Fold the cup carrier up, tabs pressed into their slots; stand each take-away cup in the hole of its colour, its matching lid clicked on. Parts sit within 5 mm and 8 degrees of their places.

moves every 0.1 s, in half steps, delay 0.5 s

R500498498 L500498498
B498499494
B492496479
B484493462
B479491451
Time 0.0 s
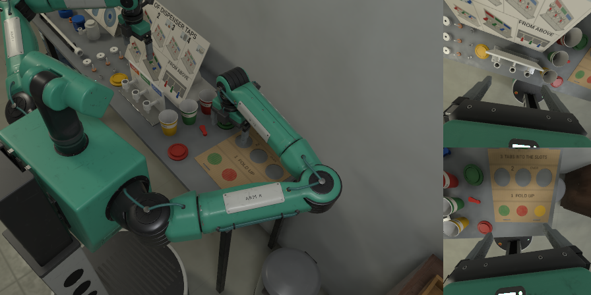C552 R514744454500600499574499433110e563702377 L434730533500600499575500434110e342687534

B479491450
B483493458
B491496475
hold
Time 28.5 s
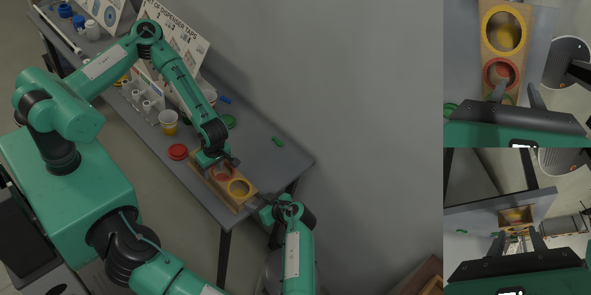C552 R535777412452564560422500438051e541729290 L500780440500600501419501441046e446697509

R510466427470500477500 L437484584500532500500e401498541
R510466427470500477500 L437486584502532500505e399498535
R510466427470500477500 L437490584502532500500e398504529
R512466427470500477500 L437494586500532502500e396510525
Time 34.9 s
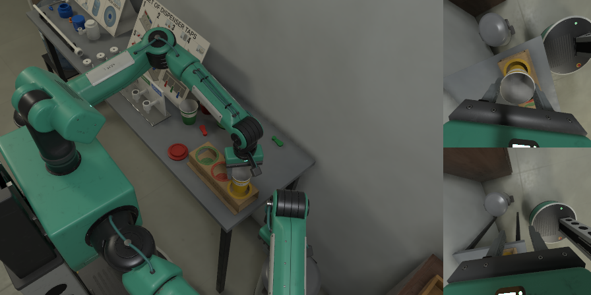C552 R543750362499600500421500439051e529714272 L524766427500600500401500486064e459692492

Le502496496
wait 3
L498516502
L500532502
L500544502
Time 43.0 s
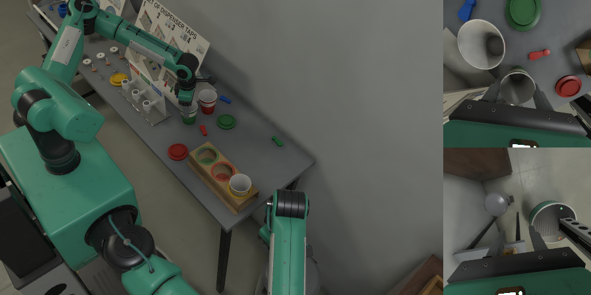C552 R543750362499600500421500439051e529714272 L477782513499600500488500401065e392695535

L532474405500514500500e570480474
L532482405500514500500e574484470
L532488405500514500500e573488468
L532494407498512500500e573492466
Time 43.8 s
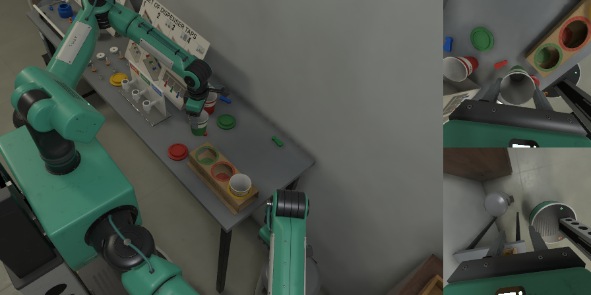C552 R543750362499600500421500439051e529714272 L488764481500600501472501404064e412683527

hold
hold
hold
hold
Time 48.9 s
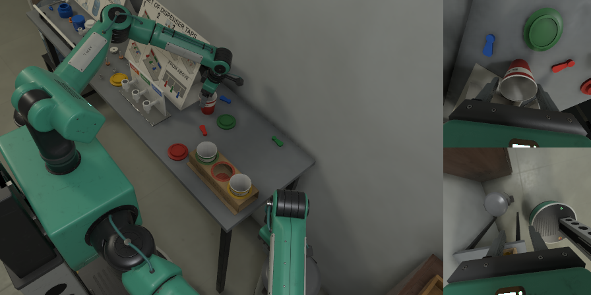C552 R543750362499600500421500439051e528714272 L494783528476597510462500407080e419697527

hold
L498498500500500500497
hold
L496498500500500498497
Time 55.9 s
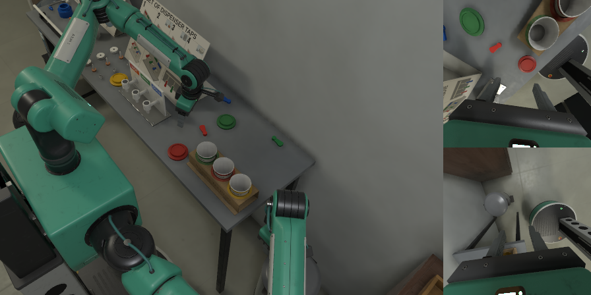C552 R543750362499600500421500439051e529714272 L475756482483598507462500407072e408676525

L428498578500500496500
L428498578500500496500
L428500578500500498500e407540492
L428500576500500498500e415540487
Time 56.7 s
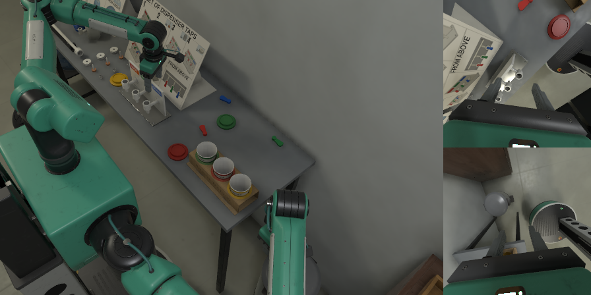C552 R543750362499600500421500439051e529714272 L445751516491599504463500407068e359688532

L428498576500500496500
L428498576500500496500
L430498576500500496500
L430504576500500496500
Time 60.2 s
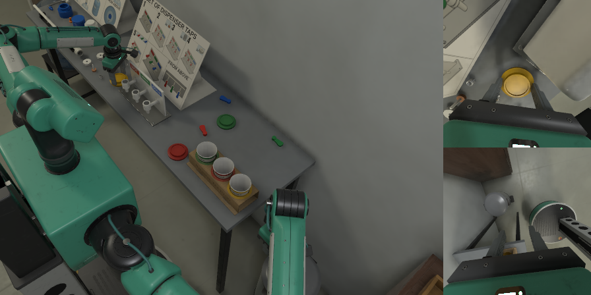C552 R543750362499600500421500439051e529714272 L401795567500600500462500407064e323715522

hold
hold
hold
L498474498
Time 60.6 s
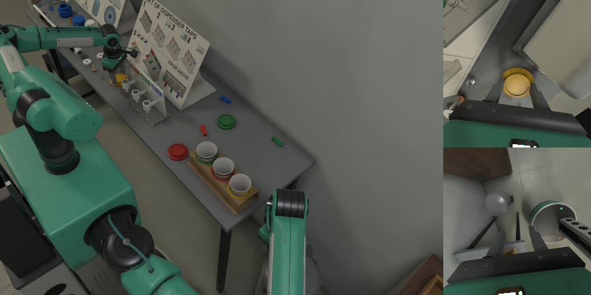C552 R543750362499600500421500439051e529714272 L400795567500600500462500407056e323715522

L498446498
L500420498
L500402496
L500394496
L498392498
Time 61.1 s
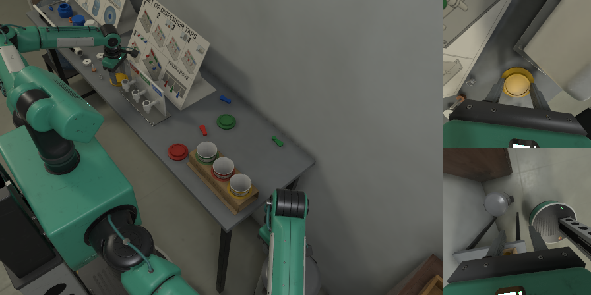C552 R543750362499600500421500439051e529714272 L401795567500600500462500407056e323715522

L500392496
L505396492500500500500
L523416470
L546438446
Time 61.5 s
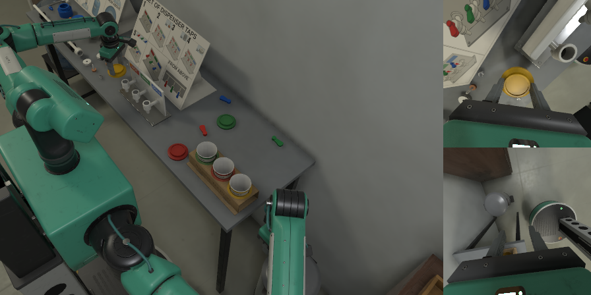C552 R543750362499600500421500439051e529714272 L401779567500600500462500407056e321715520

L562466428
L570490424
L571500420
L571500420e540470521
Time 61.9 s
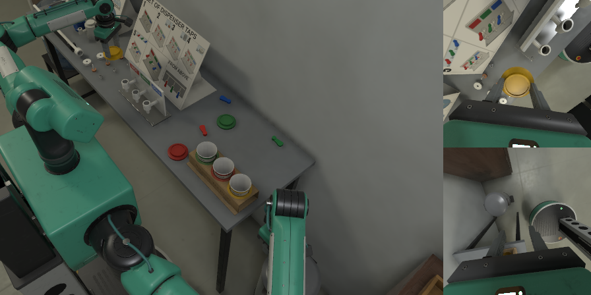C552 R543750362499600500421500439051e529714272 L401756566500600500462500407056e321714520

L569498420
L569496420
L571500420
L571500420
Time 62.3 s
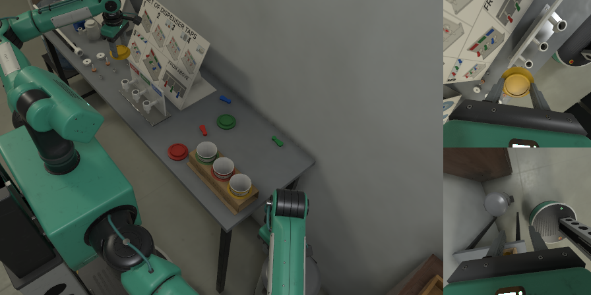C552 R543750362499600500421500439051e529714272 L414748552500600501462500407056e327710524

L570498422e572462520
L571498420
L572498422
L569500420
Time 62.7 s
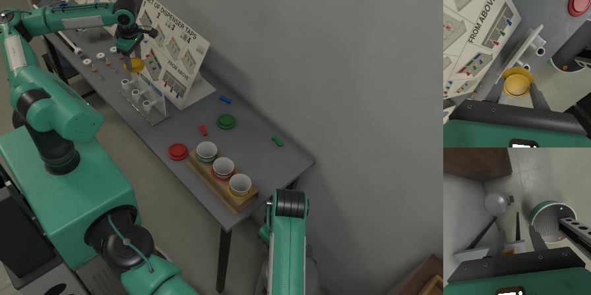C552 R543750362499600500421500439051e529714272 L429748535499600501462500407056e337704529

L569500420500500498500e595464506
L570502422
L570506422
L570510422
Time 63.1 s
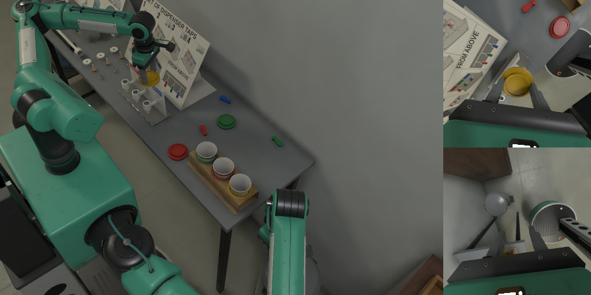C552 R543750362499600500421500439051e529714272 L445748518499600500463500407056e353696533

L570514422e609482485
L568516422e607484479
L568516422e606492475
L568516422e606496469
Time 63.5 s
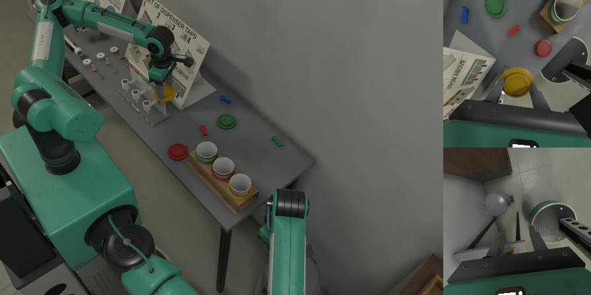C552 R543750362499600500421500439051e529714272 L460749500500600501463501407056e374689534

L568516424e603498463
L568518422e601504459
L568518422e598506453
L568516424e594506448
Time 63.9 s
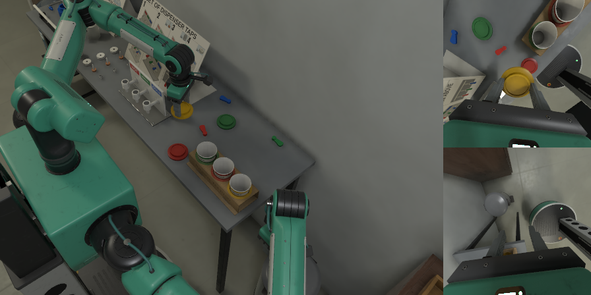C552 R544750362499600500421500439051e529714272 L476752483499600501463500407056e398685531

L568516424e590510444
L568516424e587512438
L568516424e583516435
L568516422e578518431
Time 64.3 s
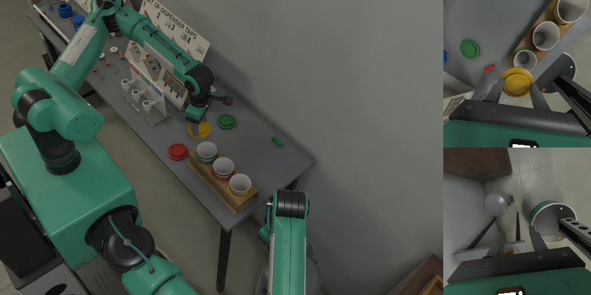C552 R544750362499600500421500439051e529714272 L491756466499600501463500407056e420684523

L566516424e572520430
L562514430e564518430
L549512446
L533508461
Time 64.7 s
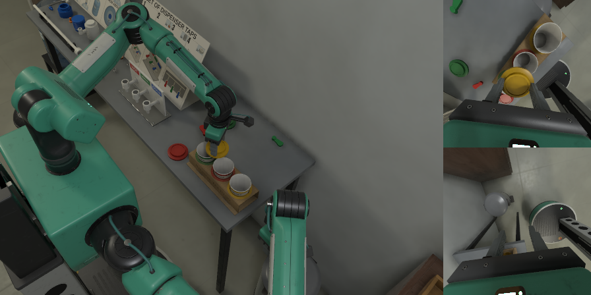C552 R544750361499600500421500439051e529714272 L507760449499600501463500407056e440685511

L514504481
hold
hold
hold
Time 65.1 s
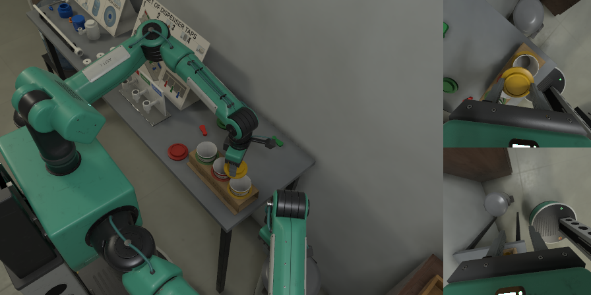C552 R544750361499600500421500439051e529714272 L522764432499600500463500407056e456689495

hold
hold
hold
hold
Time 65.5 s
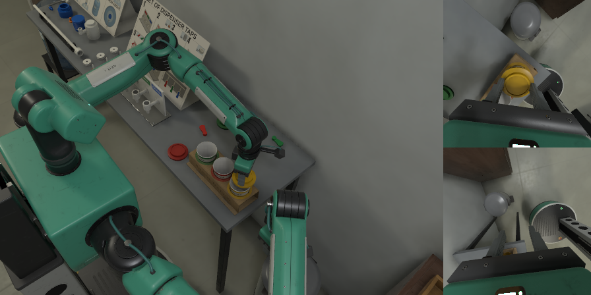C552 R544750362499600500421500439051e529714272 L526765426500600501463500407056e460691489

hold
L496498502
hold
L496498502
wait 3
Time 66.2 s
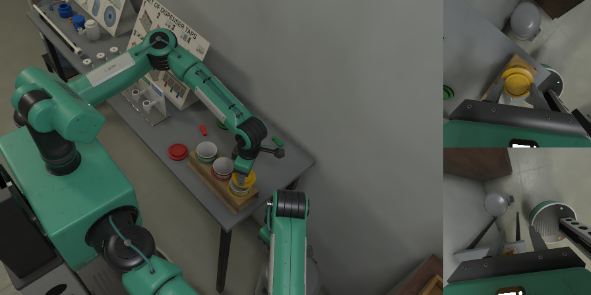C552 R544750362499600500421500439051e529714272 L526765427500600500463500407056e460691490

L492512501
L488526501
L488530503
L492524501
L496518500
L496516500
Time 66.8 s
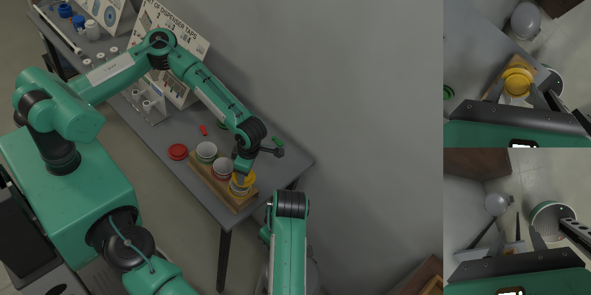C552 R544750362499600500421500439051e529714272 L526765427500600500463500407056e460691490

L498514500
L498514500
L498518502e504506496
L498522504
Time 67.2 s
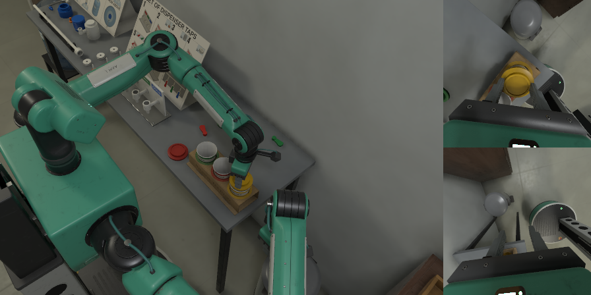C552 R544750362499600500421500439051e529714272 L524772427500600500463500407056e460695491

hold
hold
hold
L498504502
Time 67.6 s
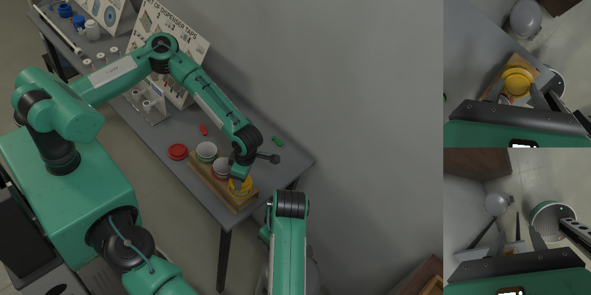C552 R543750361499600500421500439051e529714272 L524774427500600500462500407057e461696491

L498498502502500500511
L498496502
hold
hold
L496494500
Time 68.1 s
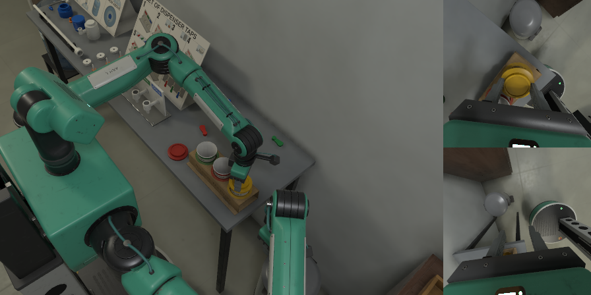C552 R543750361499600500421500439051e529714272 L524775427500600500463500407057e461696491

L494476501
L489458507
L464460527
L436474550e451474556
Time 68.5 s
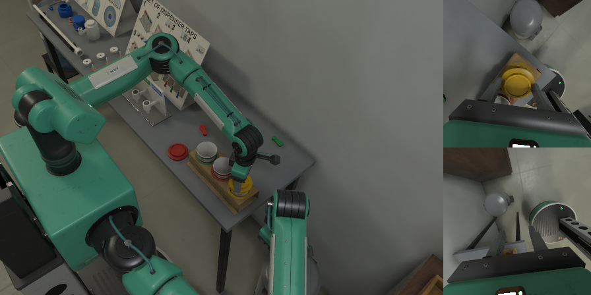C552 R544750362499600500421500439051e529714272 L524775427500600500463500407068e461696491

L423486563e439476565
L419494565e436490568
L419500565e431496566
L419504565e427496563
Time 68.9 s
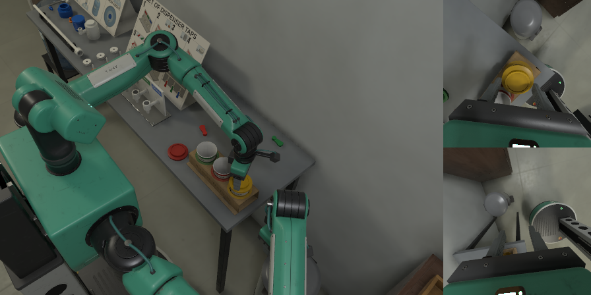C552 R544750361499600500421500439051e529714272 L524770428500600500463500407068e459693492

L419506563e425498559
L417506565e420498555
L417506565
L419508565
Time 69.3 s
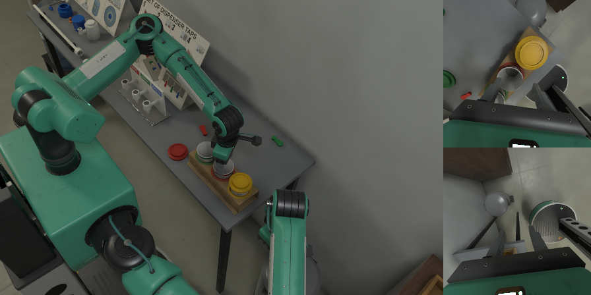C552 R543750362499600500421500439051e529714272 L509767440500600500462501407068e447689506

L421514563
L423524561e413516540
L438548548e436526530
L459566534e464536521
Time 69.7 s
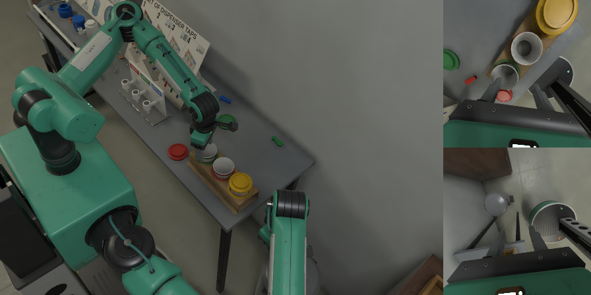C552 R544750362499600501421500439051e529714272 L492768454500600500462500407068e430687519

L476564520e485536513
L487548509e499526506
L494524503
hold
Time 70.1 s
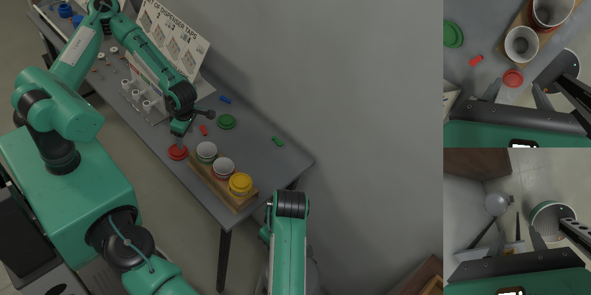C552 R543750362499600500421500439051e529714272 L475772468500600500463500407068e410690530

hold
L498498500
hold
hold
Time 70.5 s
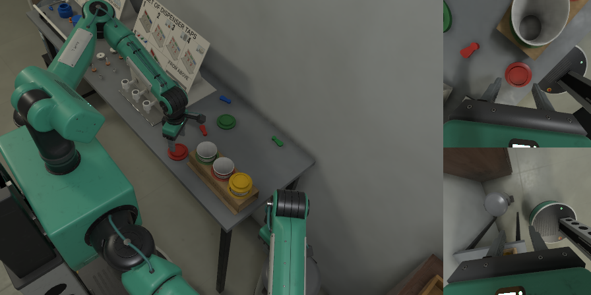C552 R544750362499600500421500439051e529714272 L469785473500600500462500407068e405697533

L498518498
L498538496500500500496
L498544498
L496536500
L496520500
L498506500
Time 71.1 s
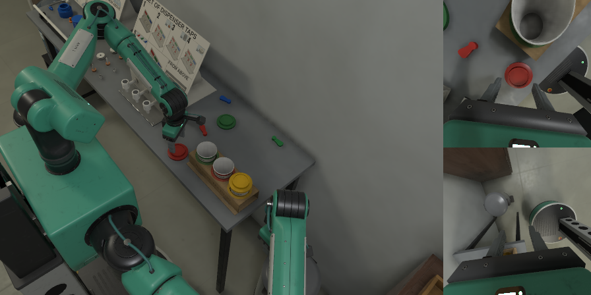C552 R543750362499600500421500439051e529714272 L469786473500600500463500407068e406698533

hold
L498498500500500500491
hold
hold
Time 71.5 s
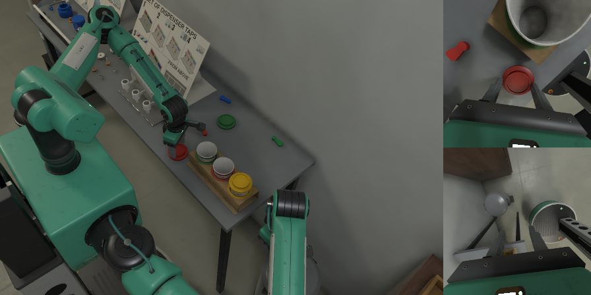C552 R544750362499600500421500439051e529714272 L468794473499600500462500407064e407703533

hold
L498474500
L500446498e490466499
L509420491e499452492
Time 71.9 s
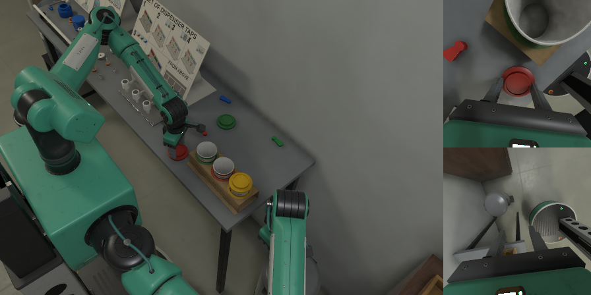C552 R543750362499600500421500439051e529714272 L468795473499600500462500407056e408703533

L524406480e513448487
L539408468e532452479
L553418461e550458472
L568442452e571470464
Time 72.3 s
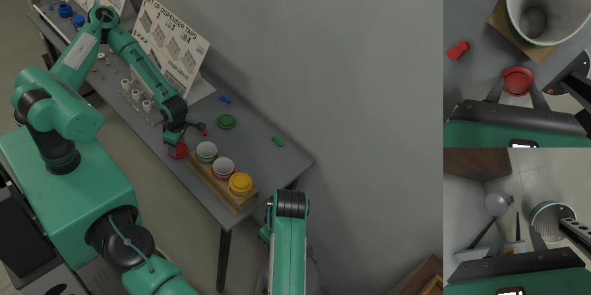C552 R544750362499600500421500439051e529714272 L469791473499600500463500407056e407702533

L581466443e589484456
L587482438e594494450
L587490438e590500446
L585492440500500498500e585504442
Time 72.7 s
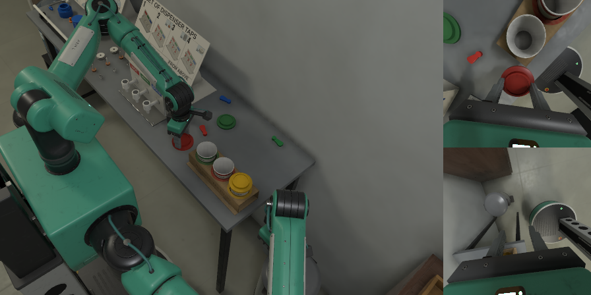C552 R543750362499600500421500439051e529714272 L475772468500600501462500407056e410691530

L579492443e577506443
L562496454e560510453
L544502470e541510466
L521502486
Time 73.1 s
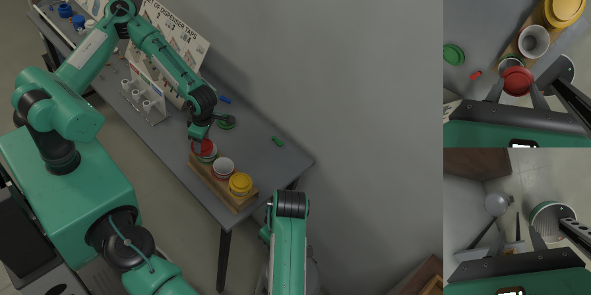C552 R544750361499600500421500439051e529714272 L494765456499600501462500407056e428686520

hold
hold
hold
hold
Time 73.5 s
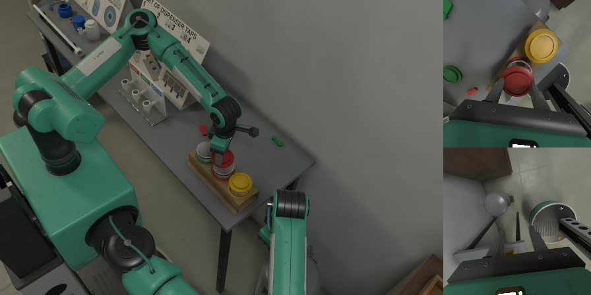C552 R544750361499600500421500439051e529714272 L510765444499600501463500407056e444687508

hold
hold
L492514503
L488528505
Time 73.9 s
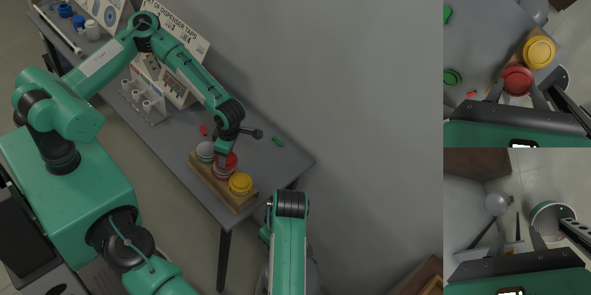C552 R543750362499600500421500439051e529714272 L512765443500600501463500407056e446688506

L488530505
L492524503
L496520500
L498516500
L498514500
L498514500
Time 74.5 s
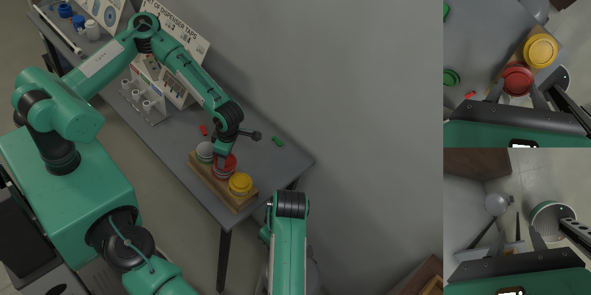C552 R543750361499600500421500439051e529714272 L511768444500600501462500407056e446690507

L498516500
L496518500
L498514500500500500497
hold
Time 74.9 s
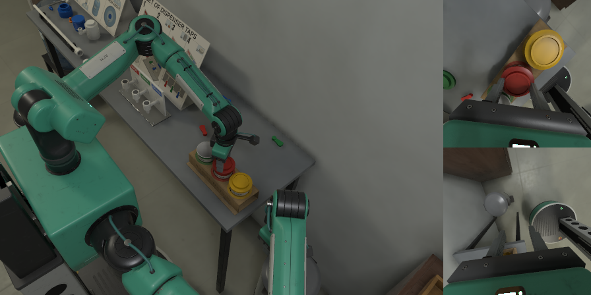C552 R544750362499600500421500439051e529714272 L510773444500600501462500407056e447692507

L498514502
hold
hold
hold
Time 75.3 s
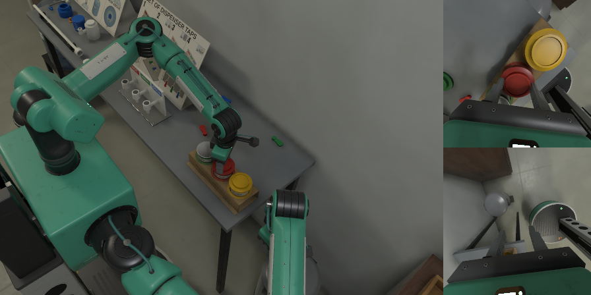C552 R543750361499600500421500439051e529714272 L510775444500600500463500407057e447694507

L498504502e504498496
L498498502500500500511e500494498
L498496502
L496496500502500498500
hold
L498494500
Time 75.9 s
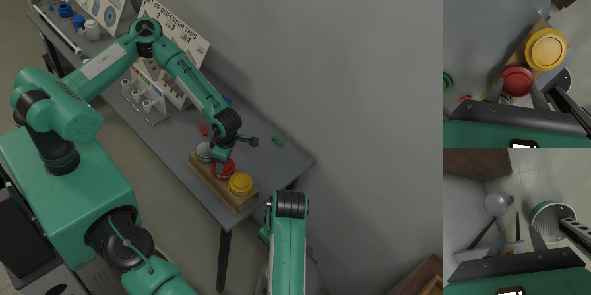C552 R543750361499600500421500439051e529714272 L510775444500600500463500407057e447694507

L498476502
L499458512
L500460546
L501474580
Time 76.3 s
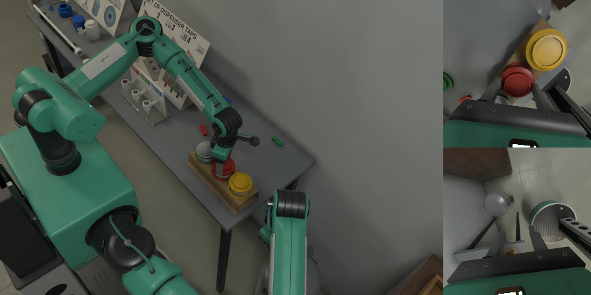C552 R544750362499600500421500439051e529714272 L510775444499600500463500407068e447693507

L500488598e455502538
L501498602e457506536
L503508602e461514534
L503520600e468522529
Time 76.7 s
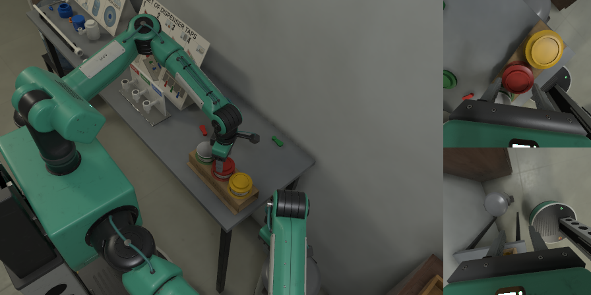C552 R544750361499600500421500439051e529714272 L510770445500600500462500407068e446691508

L502530598e472524525
L502536596
L502540594
L502542594
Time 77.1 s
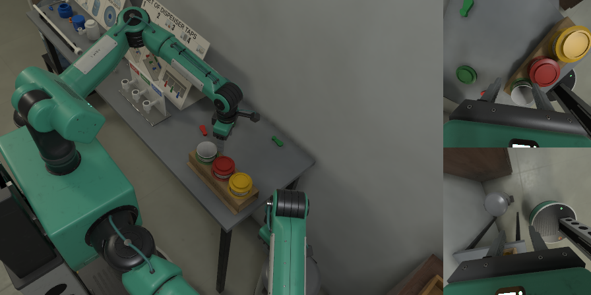C552 R543750362499600500421500439051e529714272 L511767465500600500463500407068e436691516

L502540590
L501536584
L500530568e498518504
L498520548e500512502
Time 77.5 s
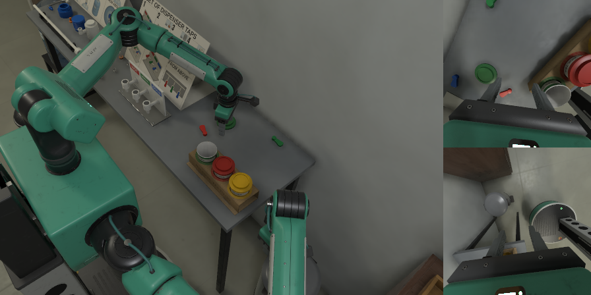C552 R543750362499600500421500439051e529714272 L512773486500600500462500407068e429696522

L498508524
hold
hold
hold
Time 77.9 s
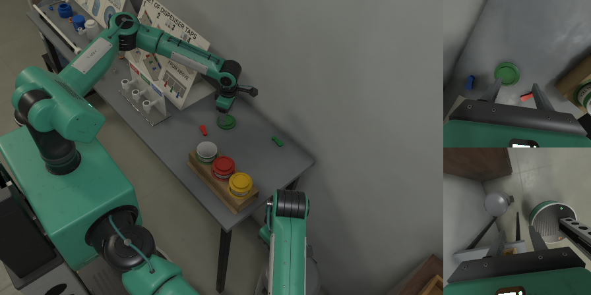C552 R544750362499600500421500439051e529714272 L513783506500600500462500407068e425703525

hold
hold
L498498498
hold
hold
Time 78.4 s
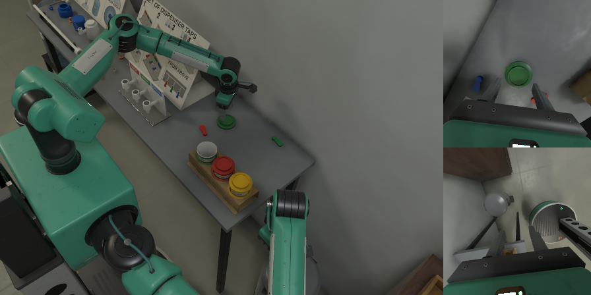C552 R544750362499600500421500439051e528714271 L514786512500600501462501407068e425705526

L498500500
hold
L498502500
L498518498
L500538496500500500496
L500544498
L498538500
